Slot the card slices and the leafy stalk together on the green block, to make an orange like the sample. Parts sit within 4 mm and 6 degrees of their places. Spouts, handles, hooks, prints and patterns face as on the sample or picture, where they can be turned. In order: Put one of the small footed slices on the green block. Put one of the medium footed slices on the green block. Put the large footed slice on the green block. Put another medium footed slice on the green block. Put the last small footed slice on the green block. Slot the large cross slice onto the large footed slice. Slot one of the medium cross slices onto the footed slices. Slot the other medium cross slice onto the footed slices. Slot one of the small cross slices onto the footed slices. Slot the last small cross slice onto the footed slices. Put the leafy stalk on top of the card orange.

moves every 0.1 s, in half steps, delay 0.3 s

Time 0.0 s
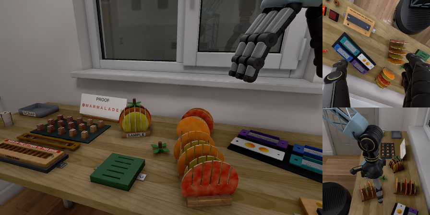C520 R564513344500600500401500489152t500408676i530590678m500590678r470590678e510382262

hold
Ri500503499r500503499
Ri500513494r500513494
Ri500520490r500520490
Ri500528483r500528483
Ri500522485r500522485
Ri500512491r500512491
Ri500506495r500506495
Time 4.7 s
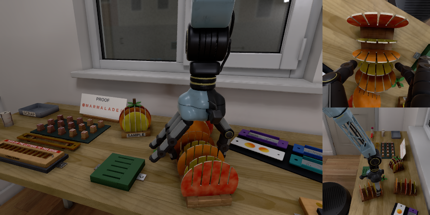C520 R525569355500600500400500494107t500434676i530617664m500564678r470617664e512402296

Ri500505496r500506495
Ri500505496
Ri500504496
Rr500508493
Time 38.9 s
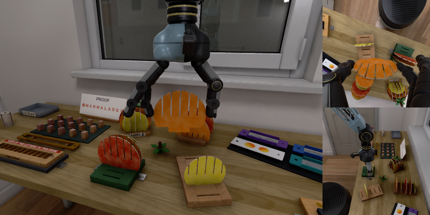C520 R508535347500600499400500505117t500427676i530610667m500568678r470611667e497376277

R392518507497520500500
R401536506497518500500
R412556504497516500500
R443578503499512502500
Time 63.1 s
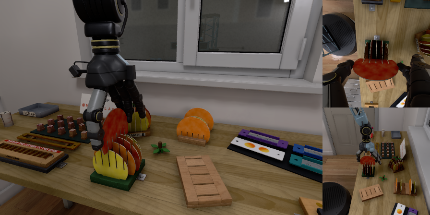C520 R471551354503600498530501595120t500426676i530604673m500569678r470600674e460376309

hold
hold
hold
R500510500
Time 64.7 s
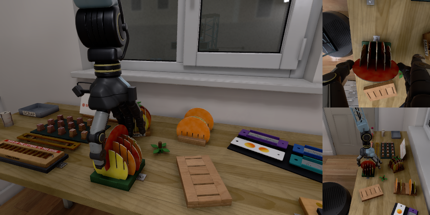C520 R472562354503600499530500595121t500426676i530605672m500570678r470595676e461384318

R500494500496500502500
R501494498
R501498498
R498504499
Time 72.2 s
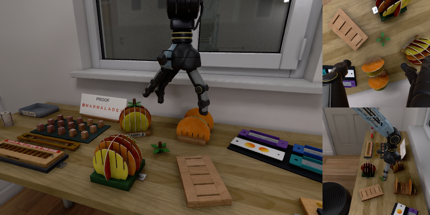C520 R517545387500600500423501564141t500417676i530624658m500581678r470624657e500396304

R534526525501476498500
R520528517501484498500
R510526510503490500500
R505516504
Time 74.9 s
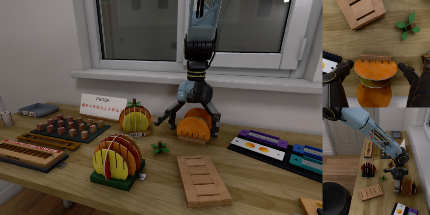C520 R529572396500600500407500538124t500425676i530625657m500572678r470624657e513424313

Rt500500501i500498501m500496501
Rt500501501i500494505m500496501r500497503
Rt500504501i500493506m500494501r500495504
Rr500494505
Ri500493505r500495504
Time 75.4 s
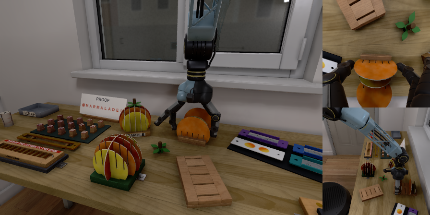C520 R529572396500600500407500538118t500427676i530623658m500568678r470624657e513424313

Ri500493505r500494504
Ri500494504r500495504
R500494500r500495503
R500484500r500496503
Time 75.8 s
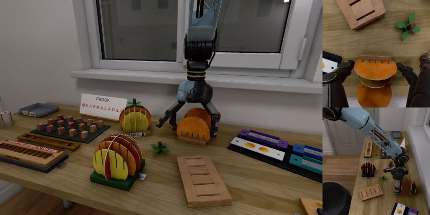C520 R529572396500600500407500538117t500427676i530615664m500568678r470618663e513424313

R500468500
R498454499
R500438500
R500424500
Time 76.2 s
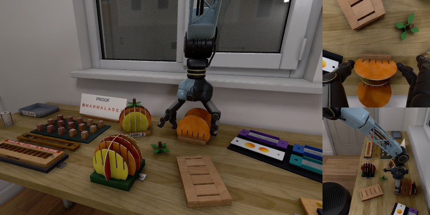C520 R529570396500600500407500538117t500427676i530611667m500568678r470612667e513423313

R495414494500506500500
R482410484500514500500
R468418476500526500500
R457438468499534502500
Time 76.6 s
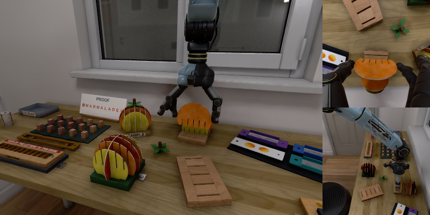C520 R529557396500600500408500538117t500427676i530611667m500568678r470611668e511415309

R453460463497538500500
R451474461498540499500e462450484
R451482459498540499500e464454485
R451488459500538500500e461458489
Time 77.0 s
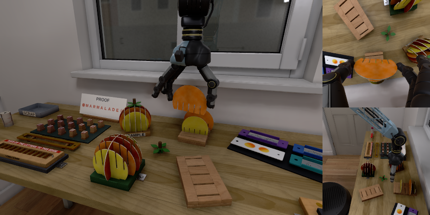C520 R522542390500600500417500555117t500427676i530611667m500568678r470611668e505400303

R450492460500538500500
R450494460500540500500
R451494461499540502500
R453498460499538502500
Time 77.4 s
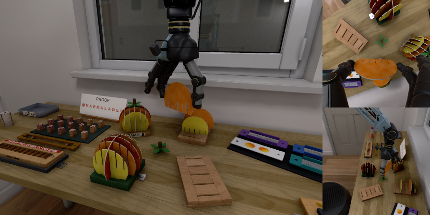C520 R512538382501600500436501577117t500427676i530611667m500568678r470611668e496390300

R453500460498538499500
R450500460498538499500
R450500460498538499500
R453502460500540500500
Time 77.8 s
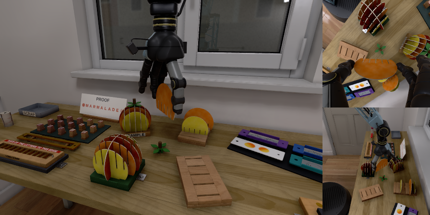C520 R502538373501600500460500592117t500427676i530611667m500568678r470611668e487382299

R453504460500540500500
R451504459499538502500
R450506460497538500500
R451510461498538499500
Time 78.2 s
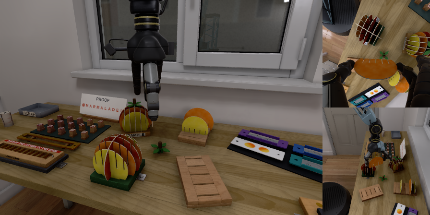C520 R492538365502600500488500599117t500427676i530611667m500568678r470611668e477376299

R456514465498534499500
R464516471500528500500
R474520478500522500500
R482522484500514500500
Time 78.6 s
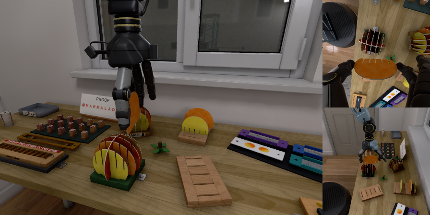C520 R482540357502600499516501599117t500427676i530611667m500568678r470611668e468372299

R489518492500508500500
R495510496
R500502500
hold
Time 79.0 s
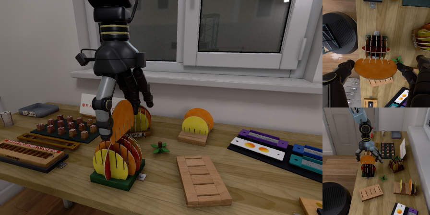C520 R477544353502600499529501596117t500427676i530611667m500568678r470611668e463372301

hold
R502502501t500509501m500487501
R502506501t500517501i500497502m500475500r500498501
R500508500499500502500t500524501i500493504m500464498r500496503
R500510500i500492505r500493504
R500514500t500524501i500492505m500464498r500493504
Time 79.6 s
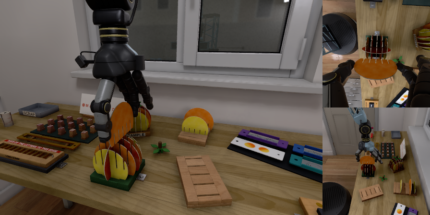C520 R476545353502600499530501595116t500428676i530611667m500567678r470611668e463373302

R500522500i500493504
R500524500i500492504r500494503
R500524500
R498524499i500496502r500494503
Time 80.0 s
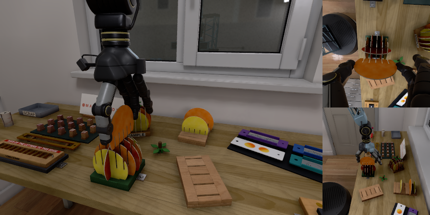C520 R477547353501600498530501595114t500429676i530604672m500566678r470604672e465374304

R498524499
R500520500i500498501r500496502
R500512500
R500506500
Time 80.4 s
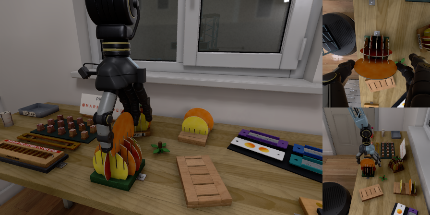C520 R476552353501600498530502595114t500429676i530596675m500566678r470599675e466377308

hold
hold
hold
R500508500
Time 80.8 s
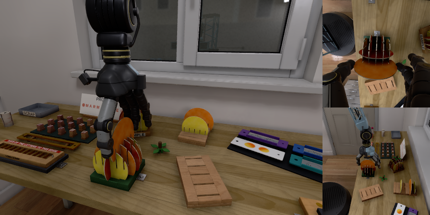C520 R476555353501600498530502595114t500429676i530595676m500566678r470595676e466379310

R498518499
R500522500
R500522500501500498500
R501522498
R498522499
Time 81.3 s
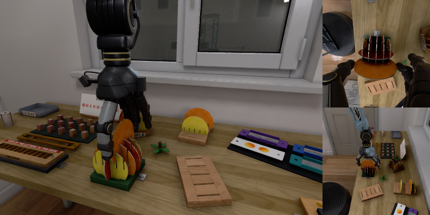C520 R476557353501600498530501595114t500429676i530595676m500566678r470595676e466381312

R500518500
R500514500
hold
hold
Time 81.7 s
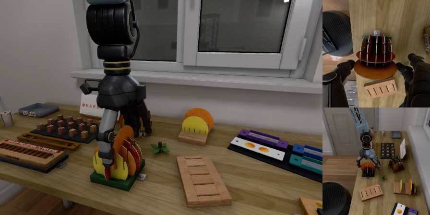C520 R476561353501600499530501595114t500429676i530595676m500566678r470595677e466384315

hold
R500500500497500500500
R500492500
hold
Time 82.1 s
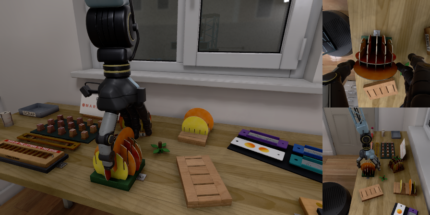C520 R477562353502600499530500595114t500428676i530595676m500566678r470595677e466384316

R498498499
R498506499499500502500
R500512500
R500510500
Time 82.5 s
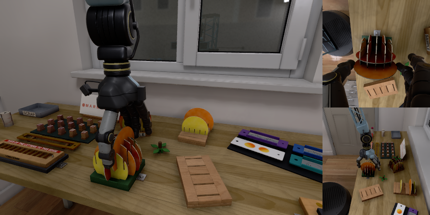C520 R477562353502600498530501595114t500428676i530595676m500566678r470595677e466384315

hold
hold
hold
R500510500
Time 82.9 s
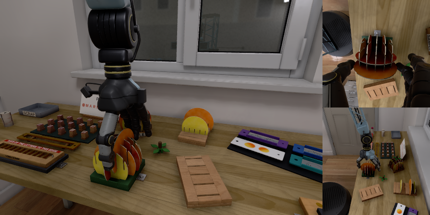C520 R476563352501600498530502595114t500428676i530595676m500566678r470595677e467385316

R500520500501500498500
R500528500
R500526500
R501522498
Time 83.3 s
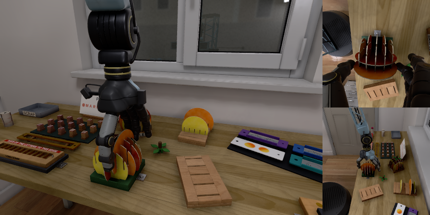C520 R476564352501600498530502595114t500428676i530595676m500566678r470595677e467386317

R500516500
R500508500
hold
hold
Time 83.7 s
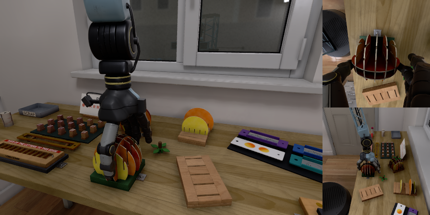C520 R476569352502600498530501595114t500428676i530595676m500566678r470595677e467389321

R500502500t500518501m500473500
Rt500506501m500491501
R500502500t500499500m500501500
hold
R500500500
R500496500t500499500m500500501
R500484500t500497501m500502501
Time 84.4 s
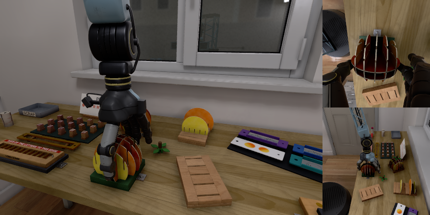C520 R477569352502600498530501595117t500427676i530595676m500567678r470595677e467390321

R500466500t500492501i500510495m500509500r500510495
R500436500t500492500i500517491m500510499r500517491e503454450
R502414504500498500500i500520488m500508500r500522486e500440433
R520412520501486498500i500516489m500503500r500518487e505446434
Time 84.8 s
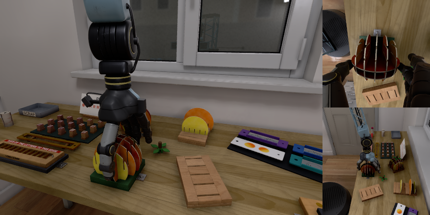C520 R476568352502600498530501595121t500425676i530595676m500569678r470595677e467389320

R536424539501472498500t500500499i500514490e514464448
R549448551501464498500t500501500i500510492r500508493
R554468555502462497500t500502500r500505496
R554484555502462494500
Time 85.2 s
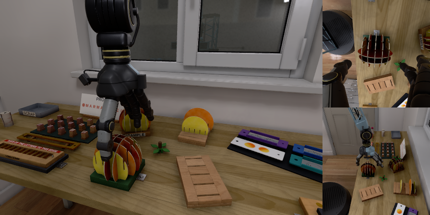C520 R478553354502600499526500596138t500418676i530614665m500579678r470616664e466378309

R554490558502460494500
R554494558504460495500
R557496555504460495500
R554498555504460495500
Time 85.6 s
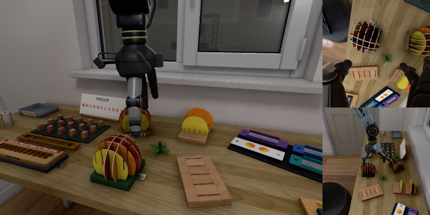C520 R488545365505600501500499600136t500419676i530624658m500578678r470625657e472377305

R553500557504462495500
R554502555504462495500
R555500556504460495500
R554500555504460495500
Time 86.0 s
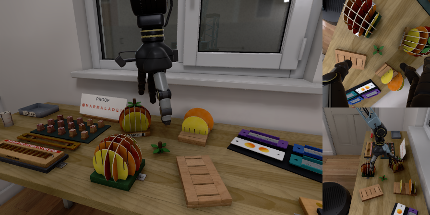C520 R500544377507600505471498596136t500420676i530624657m500578678r470624657e480382305

R554502555504462495500
R554502555504462495500
R555502556504462495500
R555504556504460495500
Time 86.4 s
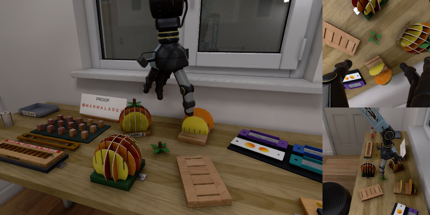C520 R511544388508599509445497583135t500420676i530624657m500578678r470624657e490389306

R554508555504460495500
R552514554505462494500e552556501
R551518553506464495500e548558503
R545524546505470496500e540558507
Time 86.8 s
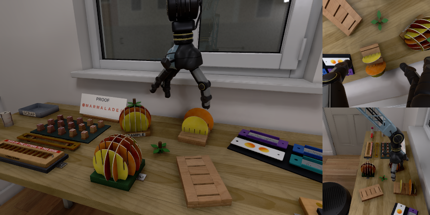C520 R522544400508599513424498565135t500420676i530624657m500578678r470624657e499399307

R539528539502478497500
R527528528501488498500
R517524518
R507514508
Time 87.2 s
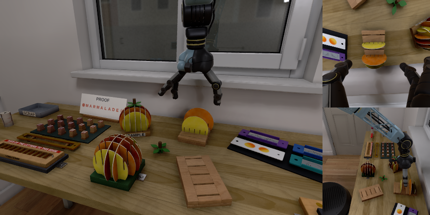C520 R533548411508598517410500543136t500420676i530624657m500578678r470624657e509411308

hold
R500500500501500498500
hold
R500502500t500501500m500499500
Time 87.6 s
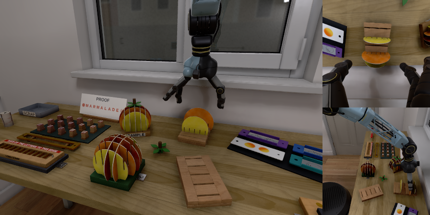C520 R537553415507598518407500538135t500420676i530624657m500578678r470624657e512418311

R499512502t500500501
R501528506t500503501i500498502m500494501r500499501
R503550510t500501500i500501500m500499500r500500499
R504562511t500500499m500499500
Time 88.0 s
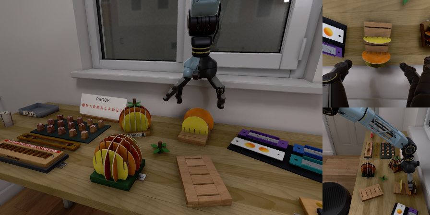C520 R537553415508598518407500538135t500420676i530624657m500578678r470624657e512418311

R504564511t500503500i500499501m500495501r500499501
R503556510t500500499i500500499m500500499r500503497
R501544508i500501499m500499500
R501528506t500500499i500502498m500502499r500504496
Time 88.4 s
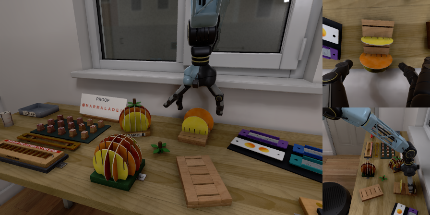C520 R537562417507598518407500538131t500421676i530625657m500575678r470622660e513424314

R500514503t500501500i500504496r500505496
R500504500t500501500
Rr500503497
Ri500503498
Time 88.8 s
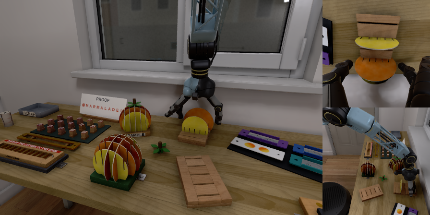C520 R538571419507598518407500538129t500422676i530622659m500574678r470621660e513432318

Rt500502500m500498500
Rt500505500m500495500
Rt500505500m500495500
Rt500504500m500494500
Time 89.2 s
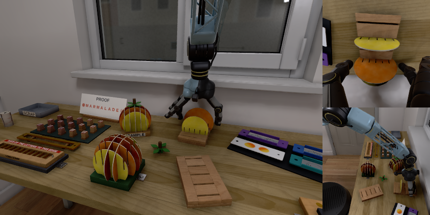C520 R538572419508598518407500538129t500422676i530622659m500575678r470625657e513432318

Rt500503500m500494500
Rm500494500
Rt500500501i500499501m500496501r500499501
Rt500501501i500494505m500496501r500494505
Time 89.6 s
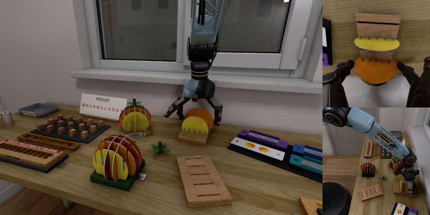C520 R538572419508598518407500538119t500427676i530625657m500569678r470625657e513432318

Rt500504501i500493506m500494501r500493506
Ri500492506r500492506
Ri500492506r500492506
Ri500493505r500493505
hold
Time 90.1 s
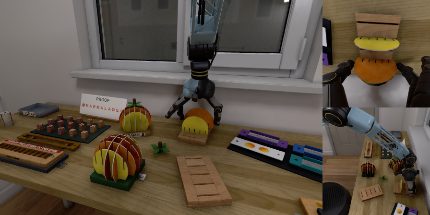C520 R538572419508598518407500538117t500427676i530619661m500567678r470619661e513432318

R500498500r500497502
R500490500
R500478500
R500462500
